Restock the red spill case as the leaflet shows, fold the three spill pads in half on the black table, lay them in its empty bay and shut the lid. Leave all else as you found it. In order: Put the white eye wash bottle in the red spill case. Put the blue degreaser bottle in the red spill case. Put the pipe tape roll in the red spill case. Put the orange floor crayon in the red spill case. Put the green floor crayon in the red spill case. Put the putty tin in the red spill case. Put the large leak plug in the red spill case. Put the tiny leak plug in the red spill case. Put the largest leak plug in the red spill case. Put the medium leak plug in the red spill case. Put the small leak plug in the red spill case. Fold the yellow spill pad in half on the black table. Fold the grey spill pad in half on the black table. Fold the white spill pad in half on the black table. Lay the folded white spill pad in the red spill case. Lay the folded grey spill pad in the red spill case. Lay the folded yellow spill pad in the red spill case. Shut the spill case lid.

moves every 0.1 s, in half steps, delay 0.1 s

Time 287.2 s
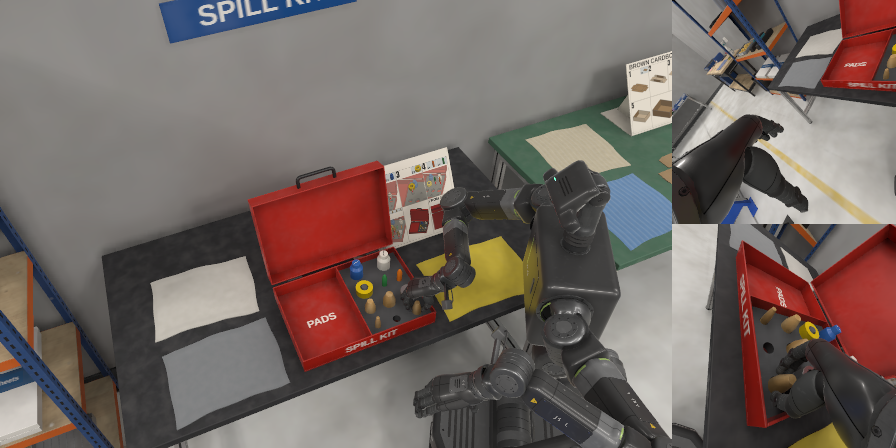C546 R543858505498600504403497526032t515523624i523568625m506570626r490542557l478541552e582817575 L544788390500600500598500481096t515512623i521394624m504394625r487393622l472396602e630759341

Rt500497500r500498506l500498505
Rr500499505l500499504
Rr500500504
Rl501500502
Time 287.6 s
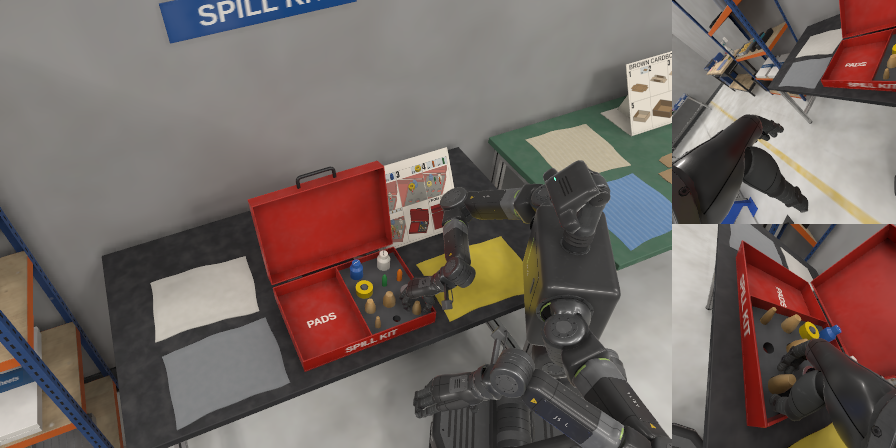C546 R543858505498600504403497526036t515521624i523572625m506572626r490541563l479539557e582817575 L544788390500600500598500481096t515512623i521394624m504394625r487393622l472396602e630759341

Rr500500502
Rr500500502l501500502
R500498502r500500502l500500502
R500492502r500500502
R500482502l500500502
R498470502
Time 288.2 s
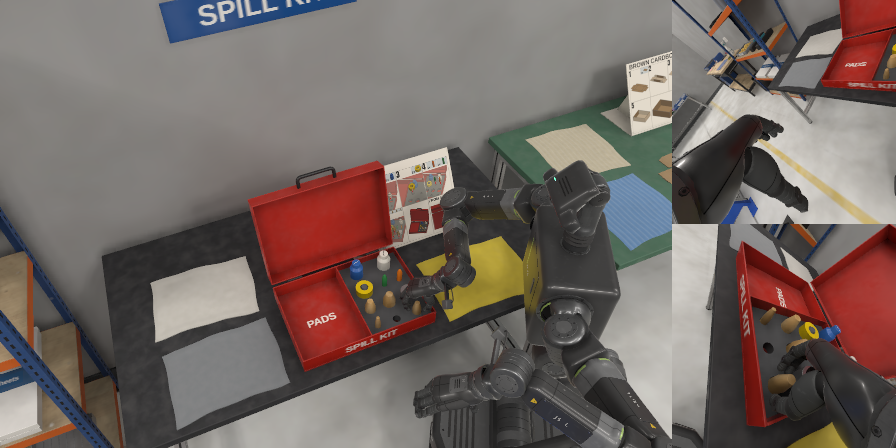C546 R543856505498600504403497526036t515521624i523572625m506572626r490541566l479539559e582817575 L544788390500600500598500481096t515512623i521394624m504394625r487393622l472396602e630759341

R498460502
R498450502
R498442502
R500438502e476470495
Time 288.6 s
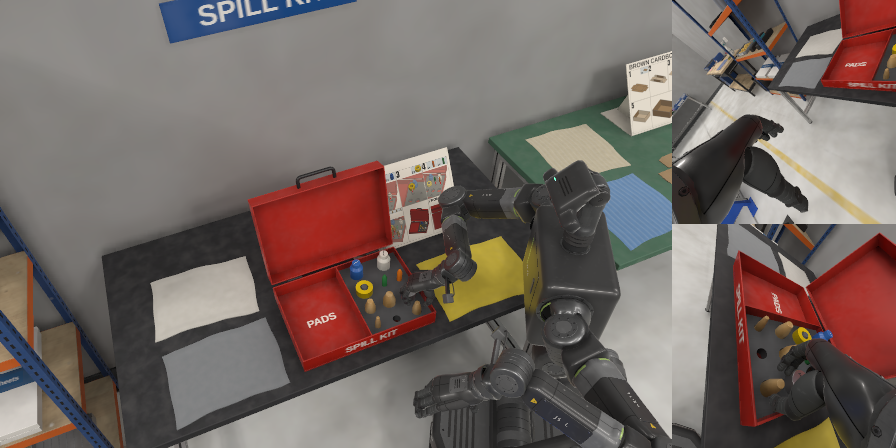C546 R543848505498600504403497526036t515521624i523572625m506572626r490541566l479539560e579814574 L544788390500600500598500481096t515512623i521394624m504394625r487393622l472396602e630759341

R500440502e470456497
R500446502e470448499
R498454502e474448501
R498466502e480454501
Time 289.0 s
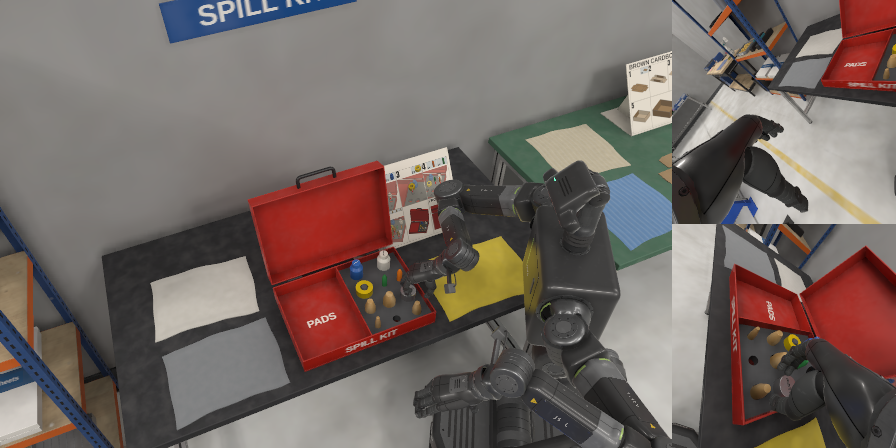C546 R543837505498600504403497526036t515521624i523572625m506572626r490541566l479539560e574805575 L544788390500600500598500481096t515512623i521394624m504394625r487393622l472396602e630759341

R498476502e484464501
R500486502e490478500
R500494502
hold
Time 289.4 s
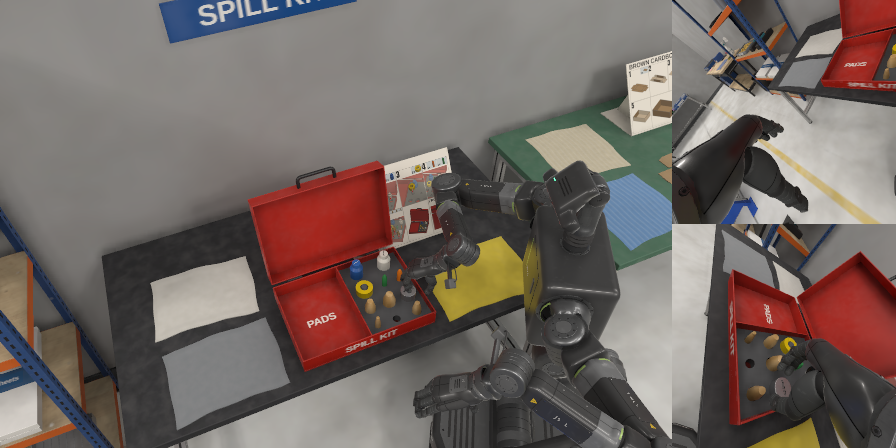C546 R543835505498600504403497526036t515521624i523572625m506573626r490541566l479539560e572800575 L544788390500600500598500481096t515512623i521394624m504394625r487393622l472396602e630759341

hold
B500500499
B499501494
B498504485
B497506474
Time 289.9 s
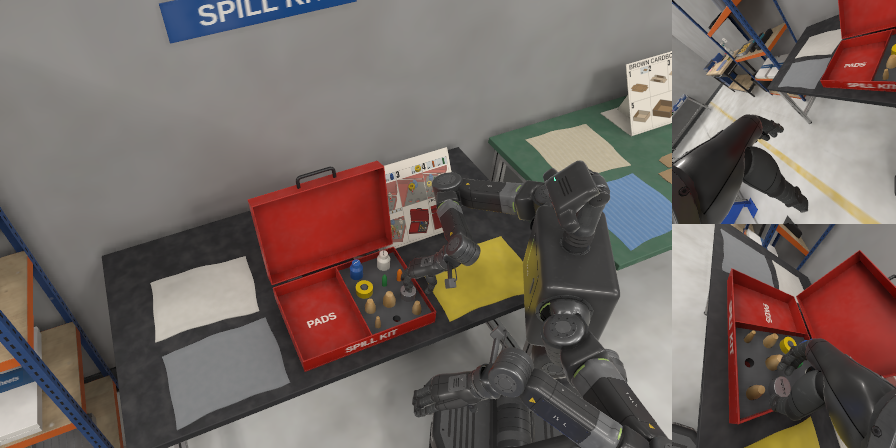C546 R544835507498600504404497528036t515521624i523572625m506573626r490541566l479539560e574800575 L542788392500600500598500478096t515512623i521394624m504394625r487393622l472396602e628759341

B496509464
B494511454
B493513445
B493514438
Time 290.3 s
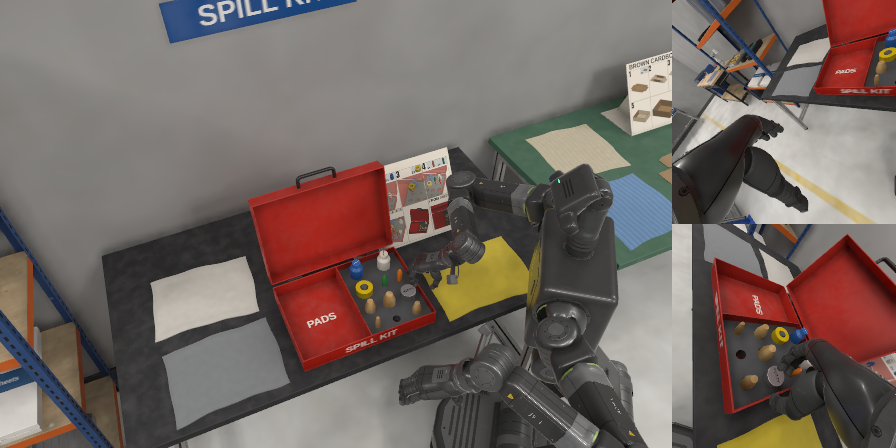C546 R550835512499600504408497539036t515521624i523572625m506573626r490541566l479539560e589800577 L534788398500600500594500467096t515512623i521394624m504394625r487393622l472396602e612759337

B492517430
B491518425
B491519421
B491520418
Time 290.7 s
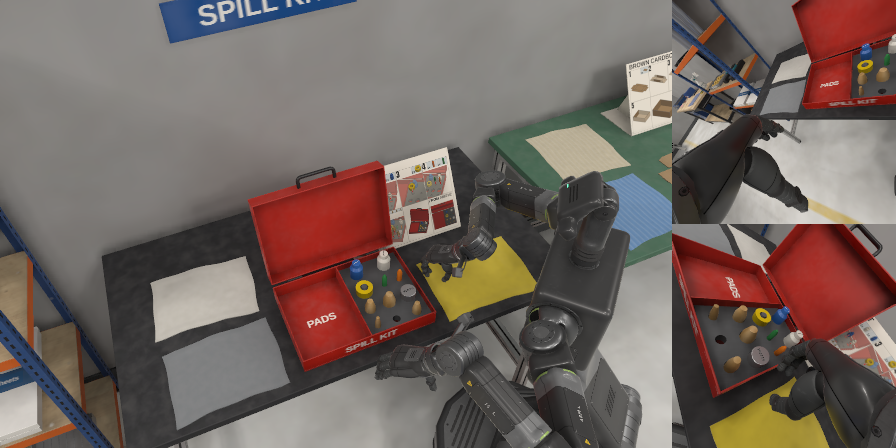C546 R562835520500600504419497558036t515521624i523572625m506572626r490541566l479539560e613800575 L522788412500600500585500447096t515512623i521394624m504394625r487393622l472396602e585759336

B490520416
B490520416
B491519419
B492519421
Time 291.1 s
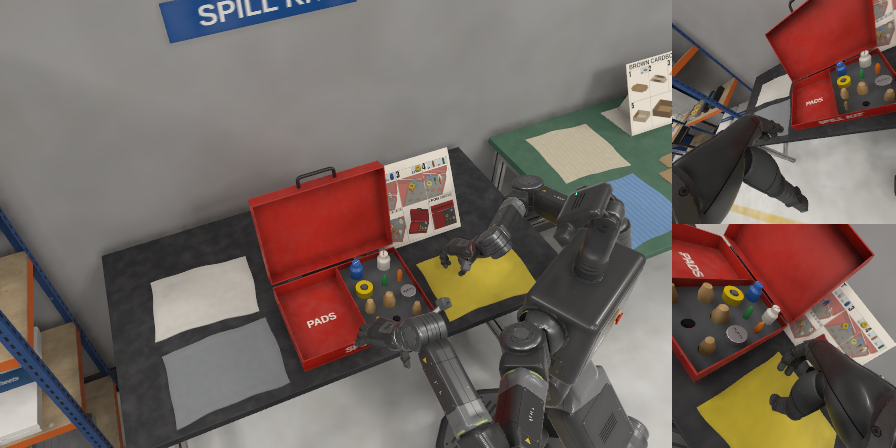C546 R578835526501600504437497578036t515521624i523572625m506573626r490541566l479539560e640800567 L511788432500600500568500427096t515512623i521394624m504394625r487393622l472396602e555759342

B492518425
B492517429
B492515438
B493513445
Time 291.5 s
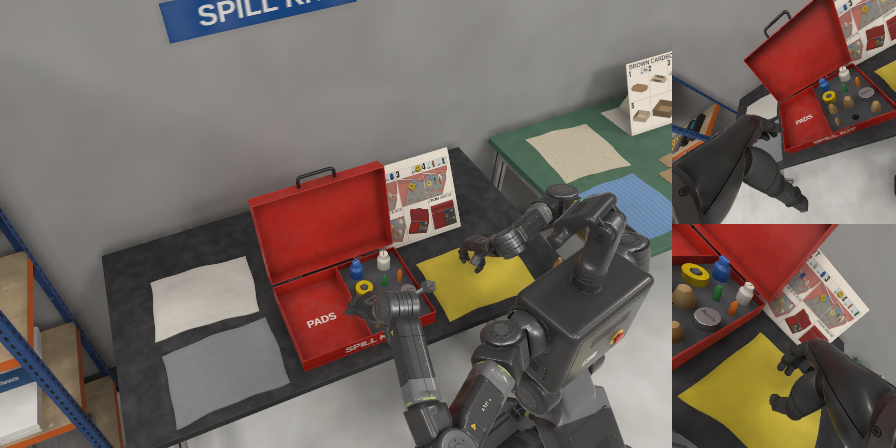C546 R591835527502600504454497589036t515521624i523572625m506572626r490541566l479539560e660800555 L506788449500600500552500415096t515512623i521394624m504394625r487393622l472396602e531759352

B494511453
B496508462
B497506473
B498504483
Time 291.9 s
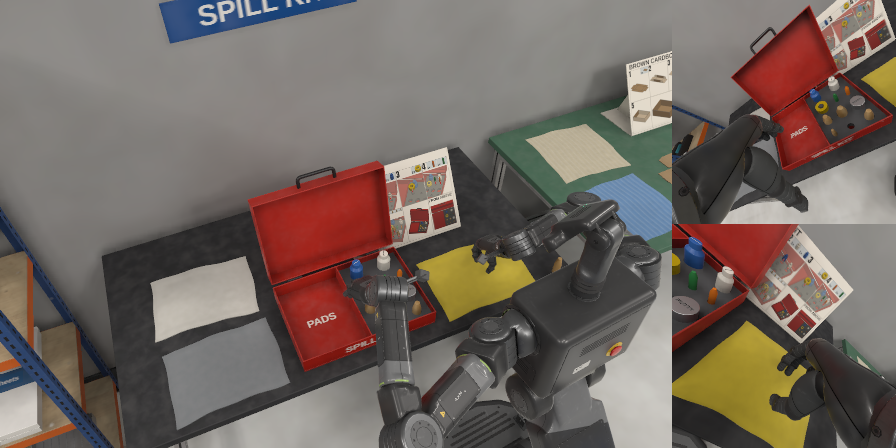C546 R598835528502600504463497593036t515521624i523572625m506573626r490541566l479539560e671800547 L506788458500600500543500410096t515512623i521394624m504394625r487393622l472396602e519759360

hold
hold
hold
hold
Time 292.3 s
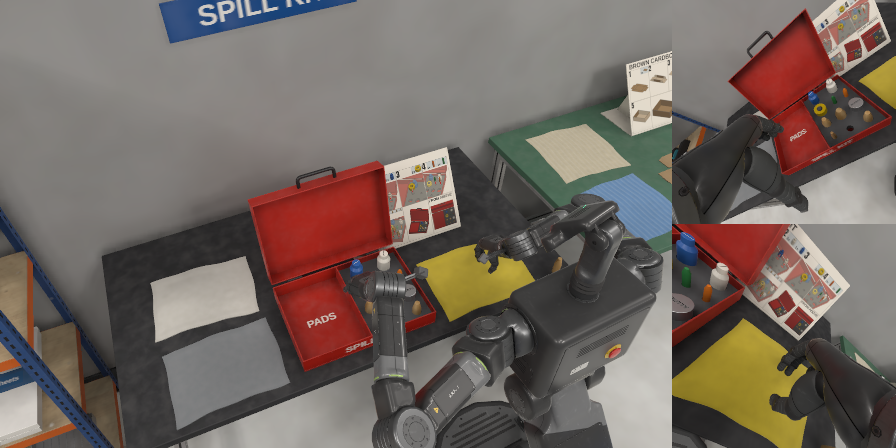C546 R598835528502600504463497593036t515521624i523572625m506573626r490541566l479539560e672800546 L506788459500600500543500410096t515512623i521394624m504394625r487393622l472396602e517759361

hold
Ri500501500
R509500508500496500500t500498500i500502500m500502500e515490503
R519502515500492500500e535482505
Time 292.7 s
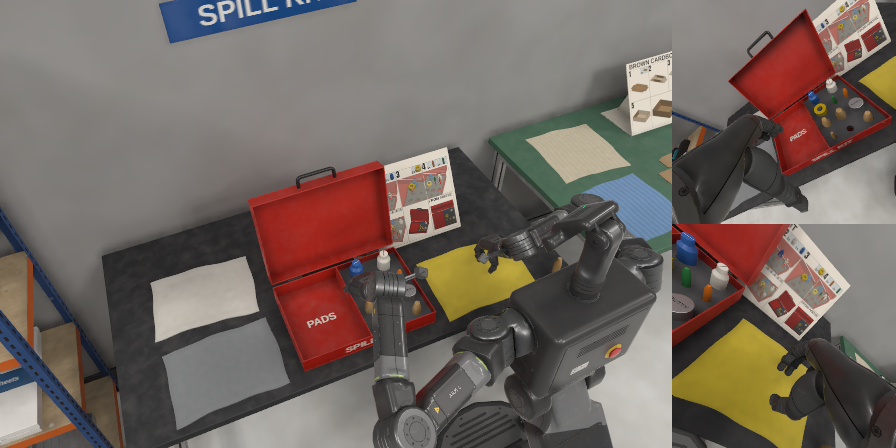C546 R598835528502600504463497593037t515521624i523573625m506573626r490541566l479539560e672800546 L506788459500600500543500410096t515512623i521394624m504394625r487393622l472396602e517759361

R530502523499486502500e561478503
R540504530497482501500
R552506538497476501500
R557508544497472501500
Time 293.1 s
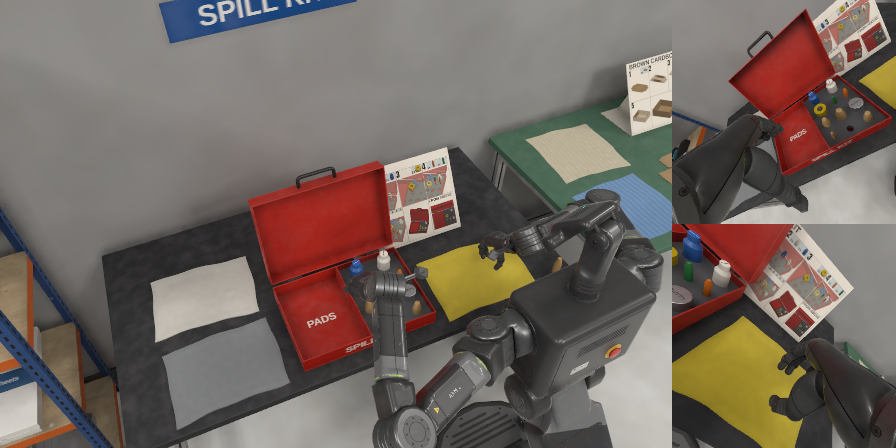C546 R606836534502600503450498587040t515519624i523574625m506574626r490541566l479539560e687796546 L506788459500600500543500410096t515512623i521394624m504394625r487393622l472396602e517759361

R562508547496470502500
R563508550496468502500
R564508548499468502500
R564508548499468502500
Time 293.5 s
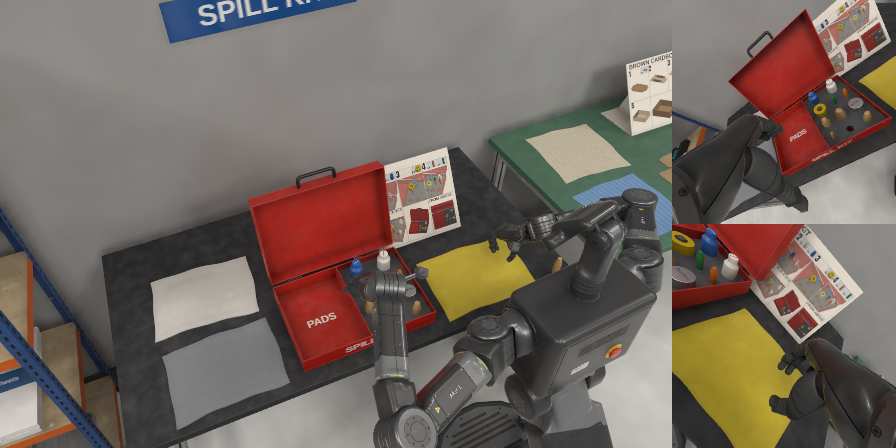C546 R618838543501600502433499574040t515519624i523574625m506574626r490541566l479539560e710792539 L506788459500600500543500410096t515512623i521394624m504394625r487393622l472396602e518759361

R564508544497470501500
R564508537496470502500
R568508527499472502500
R572508518499472502500
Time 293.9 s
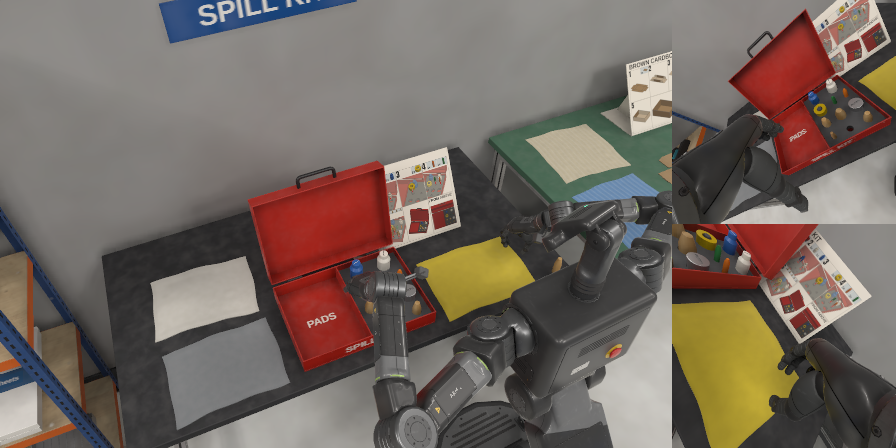C546 R631839550500600500420500560040t515519624i523574625m506574626r490541566l479539560e727786528 L506788459500600500543500410096t515512623i521394624m504394625r487393622l472396602e518759361

R575508507500472500500
R577510501500472500500
R578510495500474500500
R579510494500474500500
